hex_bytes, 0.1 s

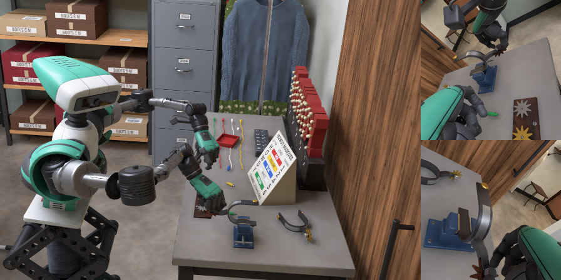R 50 920 1406, 7 100 -4, 85 -8 -52, 3, tips 18 33 106, 18 60 108, 6 43 69, -10 40 61, -21 39 55. L 16 883 1646, 1 100 -3, -46 3 89, 30, tips 16 -16 107, 16 -78 107, 6 -44 75, -10 -40 66, -22 -39 60. Base. Camera 1033, 2 42 91, 100 -5 0

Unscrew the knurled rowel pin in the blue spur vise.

8068077FC800833571FFF80280D7FB8008008008008007F38008008007F68017F3800800800800800800AFA800800800800800800800800800800800800800800800800800800
